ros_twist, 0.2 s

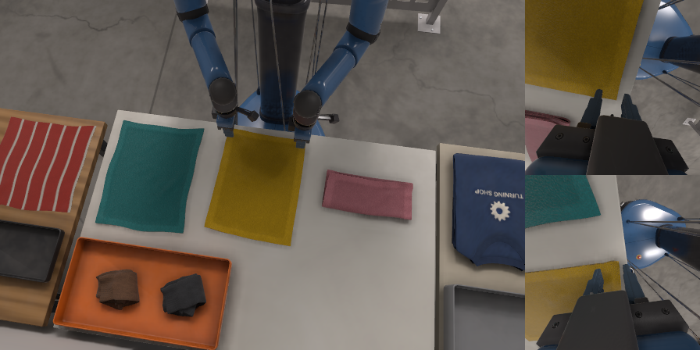R 271 -118 877, 2 1 -100, -100 0 -2, 37. L 279 120 878, 2 1 -100, -100 0 -2, 37. Base. Camera 801 85 2039, -31 -6 -95, -15 99 -1

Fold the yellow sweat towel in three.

right_twist: {linear: {x: 0.000, y: 0.000, z: 0.000}, angular: {x: 0.00, y: 0.00, z: 0.00}}
right_gripper: {position: 0.037}
left_twist: {linear: {x: 0.000, y: 0.000, z: 0.000}, angular: {x: 0.00, y: 0.00, z: 0.00}}
left_gripper: {position: 0.037}
cmd_vel: {linear: {x: 0.001, y: 0.000}, angular: {z: 0.00}}
